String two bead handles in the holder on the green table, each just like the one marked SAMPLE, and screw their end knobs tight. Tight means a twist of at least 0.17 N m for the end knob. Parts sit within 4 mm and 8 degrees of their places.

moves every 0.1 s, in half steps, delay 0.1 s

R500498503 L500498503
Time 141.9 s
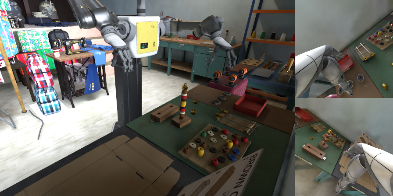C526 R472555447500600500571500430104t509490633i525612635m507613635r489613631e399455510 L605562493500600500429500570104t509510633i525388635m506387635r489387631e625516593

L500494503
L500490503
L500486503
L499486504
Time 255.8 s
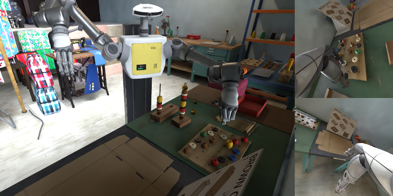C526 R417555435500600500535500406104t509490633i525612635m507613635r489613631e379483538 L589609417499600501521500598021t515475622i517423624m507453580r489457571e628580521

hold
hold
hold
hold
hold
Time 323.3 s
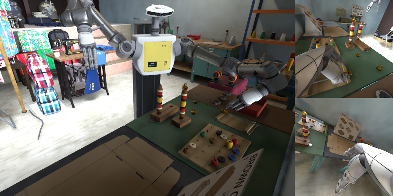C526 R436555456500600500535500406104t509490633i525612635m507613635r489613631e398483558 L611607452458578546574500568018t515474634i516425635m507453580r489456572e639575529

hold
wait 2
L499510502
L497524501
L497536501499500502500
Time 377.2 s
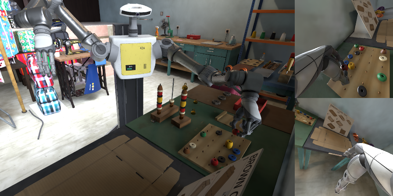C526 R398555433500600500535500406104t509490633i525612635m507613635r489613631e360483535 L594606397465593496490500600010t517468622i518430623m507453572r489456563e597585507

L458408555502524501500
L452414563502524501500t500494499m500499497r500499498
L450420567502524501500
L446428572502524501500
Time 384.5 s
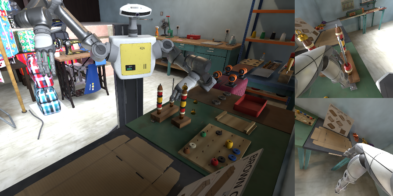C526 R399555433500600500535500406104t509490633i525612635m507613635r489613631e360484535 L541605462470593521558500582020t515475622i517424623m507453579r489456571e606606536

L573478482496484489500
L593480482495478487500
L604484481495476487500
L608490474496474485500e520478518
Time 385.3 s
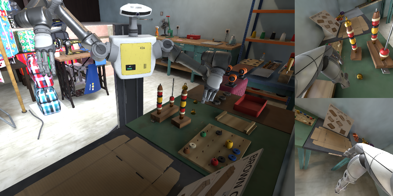C526 R399555433500600500535500406104t509490633i525612635m507613635r489613631e360483535 L577600449482598509532497595020t515475622i517424623m507453580r489457571e615596540

L549508403494474484500
L532512396494474484500
L517518395493474483500
L508528404493476483500
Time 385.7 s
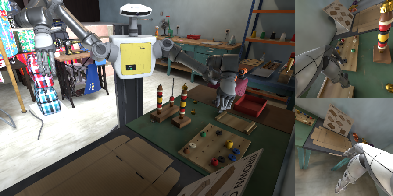C526 R399555433500600500535500406104t509490633i525612635m507613635r489613631e360483535 L588601432489599505516497599020t515475622i517424623m507453580r489457571e611591528

L502538421494478486500
L502538450494484488500
L501530474495490491500
L502516492
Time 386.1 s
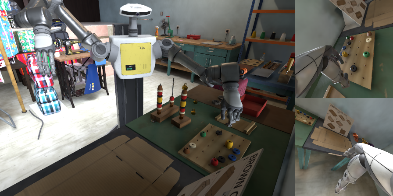C526 R398555433500600500535500406104t509490633i525612635m507613635r489613631e360483535 L590609413498600502499498600020t515475622i517424623m507453580r489457571e603591518

hold
hold
hold
hold
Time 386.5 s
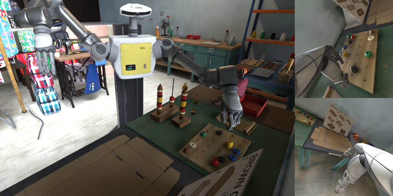C526 R398555433500600500535500406104t509490633i525612635m507613635r489613631e360483535 L591611411501600500497500600020t515475622i517424623m507453580r489457571e603593518

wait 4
L493502501
L484508501499498502500
L479524503
L479536503
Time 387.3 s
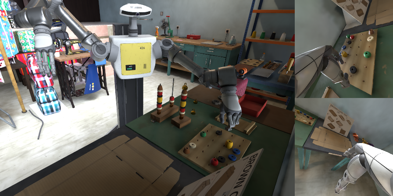C526 R398555433500600500535500406104t509490633i525612635m507613635r489613631e360483535 L589612411500600500496500600020t515475622i517424623m507453580r489457571e602593517

L486542502
L493536501497500501500
L499528502
L501520503
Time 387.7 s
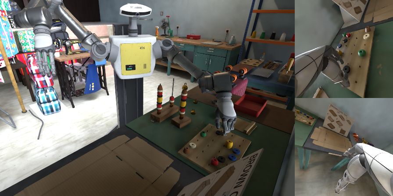C526 R398555433500600500535500406104t509490633i525612635m507613635r489613631e360483535 L586619411500600499496501600020t515475622i517424623m507453580r489457571e600598519

L501510503
hold
hold
Lt500499500i500501500
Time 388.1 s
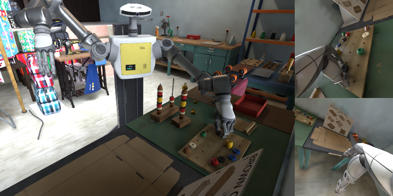C526 R398555433500600500535500406104t509490633i525612635m507613635r489613631e360483535 L586621411500600498496502600020t516475622i517423623m507453580r489457571e600600519

Lt501495500i501504500
hold
hold
Lt500496501i500504501
Lt501496501
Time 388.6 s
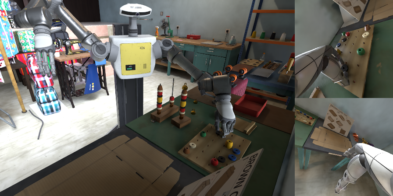C526 R398555433500600500535500406104t509490633i525612635m507613635r489613631e360483535 L586622411500600498496502600015t516471622i518426623m507453580r489457571e600600519

Li500504501
Lt500499500i500501500
L501504503t500499499i500502499m500500498r500500498
L501494503t500497499i500503499m500500497r500500497
L501482503
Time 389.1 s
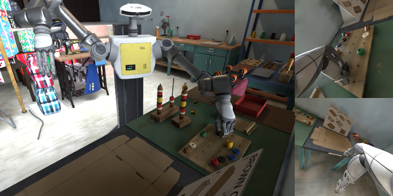C526 R398555433500600500535500406104t509490633i525612635m507613635r489613631e360483535 L586621411500600498496502600012t516469622i518428623m507453579r489457571e600600519

L501472503m500500498r500499498
L502472501
L501474489
L502474472
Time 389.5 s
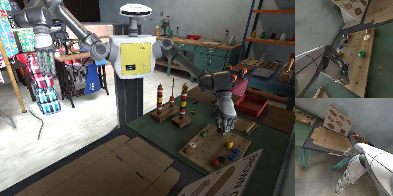C526 R398555433500600500535500406104t509490633i525612635m507613635r489613631e360483535 L586617411500600499496501600012t517469622i518428623m507453576r489456568e600598518

L504478455
L505482443
L506488436
L506492436
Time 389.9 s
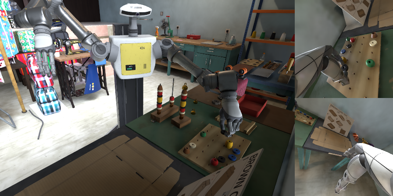C526 R398555433500600500535500406104t509490633i525612635m507613635r489613631e360483535 L586613401499600499496501600012t517469622i518428623m507453576r489456568e597592511

L504496444
L505498458
L502502477
L502506492
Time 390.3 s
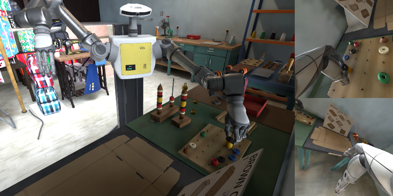C526 R398555433500600500535500406104t509490633i525612635m507613635r489613631e360483535 L587613390499600500496500600012t517469622i518428623m507453576r489456568e589585501

L501512503
L503512504
hold
L501502503
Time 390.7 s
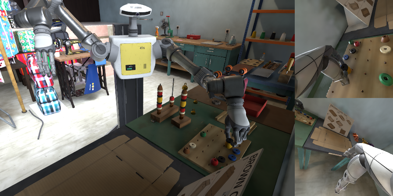C526 R398555433500600500535500406104t509490633i525612635m507613635r489613631e360483535 L587615389499600499496501600012t517469622i518428623m507453576r489456568e588585500

hold
hold
hold
hold
L501482503
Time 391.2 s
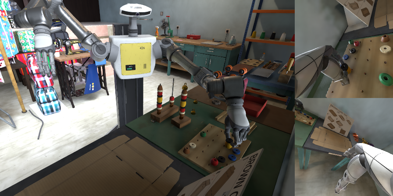C526 R398555433500600500535500406104t509490633i525612635m507613635r489613631e360483535 L587615389500600499496501600011t517468622i518428623m507453576r489456568e588586501

L502462505500502500500
L503436517500508500500
L504424538500514500500
L505420563500518500500
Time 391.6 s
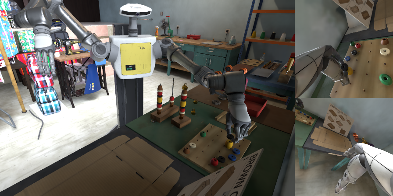C526 R398555433500600500535500406104t509490633i525612635m507613635r489613631e360483535 L588609390500600499498501600011t517468622i518428623m507453576r489456568e590583501

L505426587502520501500
L503436601502520501500
L495442607502520501500
L484448608504520502500e552496558
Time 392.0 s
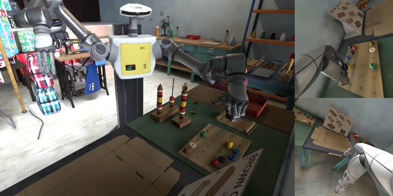C526 R398555433500600500535500406104t509490633i525612635m507613635r489613631e360483535 L588594406500600498511502599011t517468622i518428623m507453576r489456568e601582510

L474450605504522502500
L464450603504522502500
L454450600504522502500
L442452594504522502500
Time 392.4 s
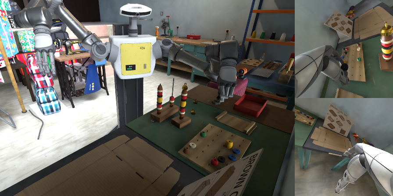C526 R398555433500600500535500406104t509490633i525612635m507613635r489613631e360484535 L583583427501600498525502597011t517468622i518428623m507453576r489456568e611582522

L433454588504520502500
L423456581504520502500
L415458575504522502500
L406464566504522502500t499498500m500500499r500500499
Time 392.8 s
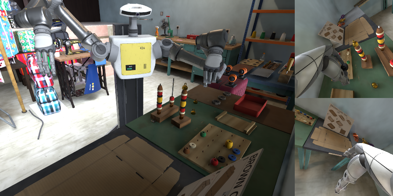C526 R399555433500600500535500406104t509490633i525612635m507613635r489613631e360483535 L572575443501600498537502593011t517468622i518428623m507453576r489456568e614580526

L401472559504522502500e498464481
L404486552504520502500e499468484
L416498546504516502500
L439510535501512503500
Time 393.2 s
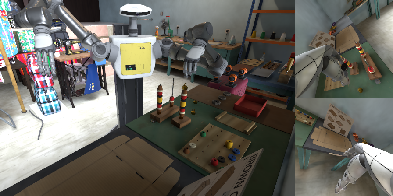C526 R398555433500600500535500406104t509490633i525612635m507613635r489613631e360483535 L553569455501600499551500586012t516469622i518428623m507453575r489456567e614574523

L463514522501508503500
L484510510
hold
hold
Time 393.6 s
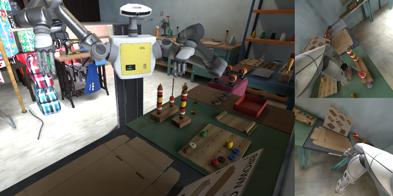C526 R398555433500600500535500406104t509490633i525612635m507613635r489613631e360483535 L542571461500600500557500582012t516469622i518428623m507453575r489456567e612575521

hold
L501498503500502500500
hold
hold
L494500508
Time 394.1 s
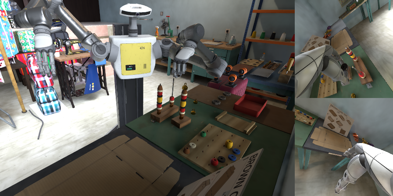C526 R398555433500600500535500406104t509490633i525612635m507613635r489613631e360483535 L541571461500600500558500582012t516469622i518428623m507453575r489456567e612575521

L487500514
L481504517t499498499
L481508517t499498499
L488512512t499498499
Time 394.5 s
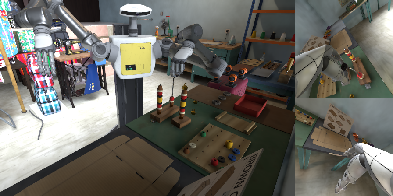C526 R398555433500600500535500406104t509490633i525612635m507613635r489613631e360483535 L540571463500600500558500582012t516469622i518428623m507453575r489456567e612575521

L497512507t499498499
L501508503t499498499
Lt499498500
Lt499498500i501503499
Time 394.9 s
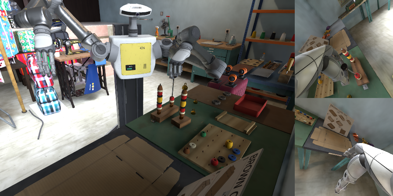C526 R398555433500600500535500406104t509490633i525612635m507613635r489613631e360483535 L538574464500600500558500582012t517469622i518428623m507453575r489456567e612577521

Lt499498500
Lt499497499
Lt499497499
Lt499497499
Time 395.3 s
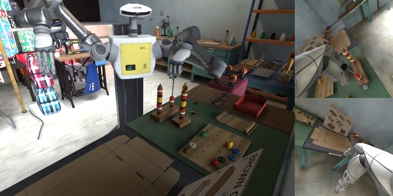C526 R398555433500600500535500406104t509490633i525612635m507613635r489613631e360483535 L537574464500600500558500582012t516469622i518429623m507453575r489456567e612577521

L499500502t499497500
L498504504t499498500
L498506504t499498500
L501508503t499497499
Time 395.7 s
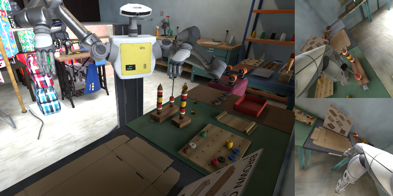C526 R398555433500600500535500406104t509490633i525612635m507613635r489613631e360483535 L537574464500600500558500582012t516469622i518429623m507453575r489456567e612577521

L501514503
L501520503503500504500
L502526501507500512500
L504528500513500519500
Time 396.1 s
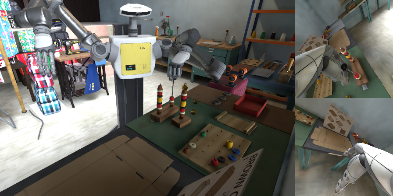C526 R398555433500600500535500406104t509490633i525612635m507613635r489613631e360483535 L537577464500600500558500582012t516469622i518429623m507453575r489456567e612580522

L506532501517500524500
L504536502518498527500
L502544501517498528500
L504554502518500527500e488562530
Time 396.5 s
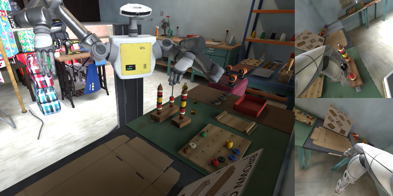C526 R398555433500600500535500406104t509490633i525612635m507613635r489613631e360483535 L537584465483598512557500582012t516469622i518429623m507453575r489456567e612588527

L504564502514500518500
L502566501508500511500
L501554503
L501538503
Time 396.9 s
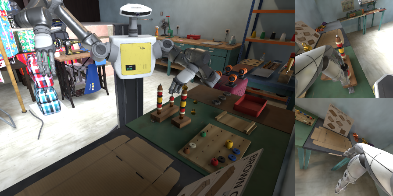C526 R399555433500600500535500406104t509490633i525612635m507613635r489613631e360484535 L537596465470593522557499582011t516469622i518429623m507453575r489456567e610599533

L499518502
L499506502
hold
hold
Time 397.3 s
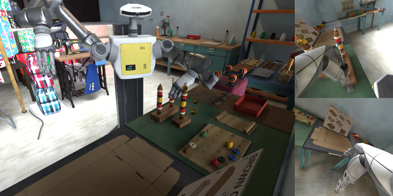C526 R398555433500600500535500406104t509490633i525612635m507613635r489613631e360483535 L537602465469593522557499582011t516469622i518429623m507453575r489456567e609602535

Lt500499500i500501500
Lt500500501i500501500
Lt500501500i500499500
hold
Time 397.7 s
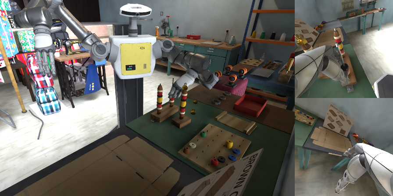C526 R398555433500600500535500406104t509490633i525612635m507613635r489613631e360483535 L537602465470593522557499582012t516469623i518429623m507453575r489456567e609602535

Lt500501499i500498499
Lt500502500i500498500
Lt499505500i499495500
Lt499506500m500500502r500500502
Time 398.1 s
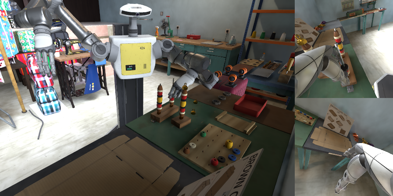C526 R398555433500600500535500406104t509490633i525612635m507613635r489613631e360483535 L537602465470593522557499582014t516471622i518427623m507453575r489456567e609602535

Lm500500504r500501503
Lr500501504
L507498499m500500503
L518498491
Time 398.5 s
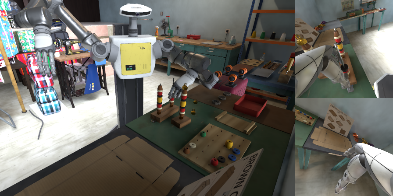C526 R398555433500600500535500406104t509490633i525612635m507613635r489613631e360483535 L537602465470593522557499582022t515476622i517423623m507453578r489456569e609602535

L527496484r500500501
L534494481500498500500
L551486482500496500500
L571478485500492500500
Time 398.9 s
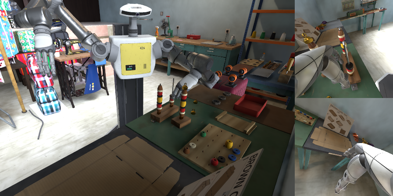C526 R398555433500600500535500406104t509490633i525612635m507613635r489613631e360483535 L542601462469593522557499582022t515476622i517423623m507453580r489457571e610601535

L591474490498488499500
L605476493498486499500
L614478493500486500500e525478532
L616480489500486500500
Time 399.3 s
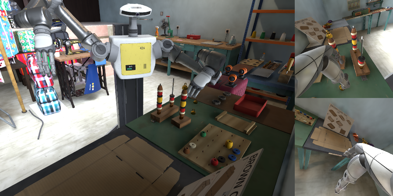C526 R398555433500600500535500406104t509490633i525612635m507613635r489613631e360484535 L556597459468593520552500585022t515476622i517423623m507453580r489457571e615595541

L615484482501486498500
L610486473499486497500
L605490457499486497500
L596494439499484497500
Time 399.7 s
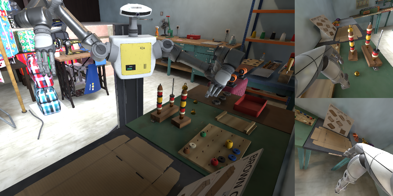C526 R399555433500600500535500406104t509490633i525612635m507613635r489613631e360484535 L583593454466593516542500591022t515476622i517423623m507453580r489457571e619590544

L578498420499484497500
L558502406499486497500
L535508395499486497500
L513512389497484496500
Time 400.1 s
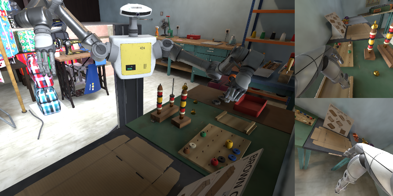C526 R399555433500600500535500406104t509490633i525612635m507613635r489613631e360483535 L600593439464593513533500595022t515476622i517423623m507453580r489457571e617584534

L493516386497484496500
L479520388497484496500
L467522389497484496500
L461526392497484496500
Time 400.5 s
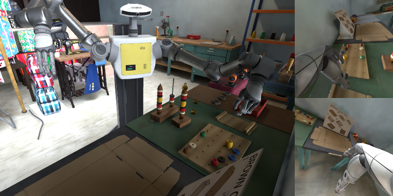C526 R399555433500600500535500406104t509490633i525612635m507613635r489613631e360483535 L601596418463592510524499597022t515476622i517422623m507453580r489457571e607578515

L459532400498486495500
L465540412498486495500
L475540432497488496500
L486534460497492496500
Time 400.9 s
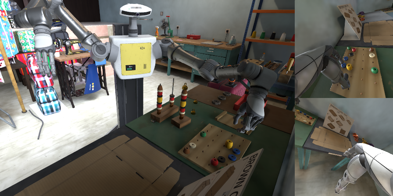C526 R398555433500600500535500406104t509490633i525612635m507613635r489613631e360483535 L594604395463593506513499599022t515476622i517422623m507453580r489457571e593572499

L493522481497494496500
hold
hold
L499498502498500499500
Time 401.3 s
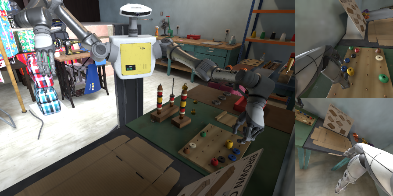C526 R398555433500600500535500406104t509490633i525612635m507613635r489613631e360484536 L592609389464593504509499600022t515476622i517422623m507453580r489457571e587571495

hold
hold
hold
L493500505
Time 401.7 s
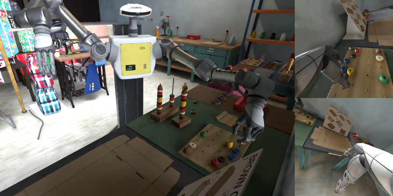C526 R398555433500600500535500406104t509490633i525612635m507613635r489613631e360484536 L592609388464593503509500600022t515476622i517422623m507453580r489457571e587571495

L485506508
L478520509
L476532508
L484534506
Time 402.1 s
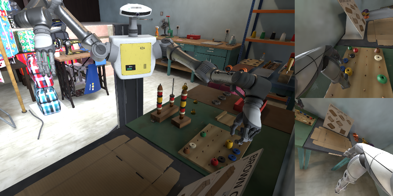C526 R398555433500600500535500406104t509490633i525612635m507613635r489613631e360484535 L589611389465594503509500600022t515476622i517422623m507453580r489457571e588575496

L494530504
L498524504
L500520504
hold
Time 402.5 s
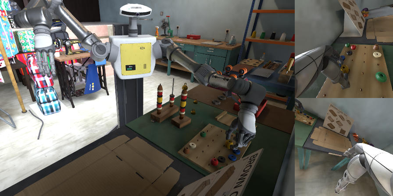C526 R398555433500600500535500406104t509490633i525612635m507613635r489613631e360484535 L587618389464593503509500600022t515476622i517422623m507453580r489457571e587580497

hold
hold
Lt500498500i500501500
Lt501495500i500504500
hold
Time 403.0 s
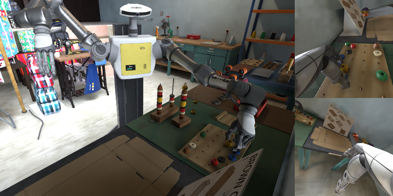C526 R398555433500600500535500406104t509490633i525612635m507613635r489613631e360484535 L587619389464593503509500600022t515476622i517423623m507453580r489457571e587580497

Lt501495500i501504500
Lt501495500i501504500
Lt501495500i501504500
Lt501495500i500504500
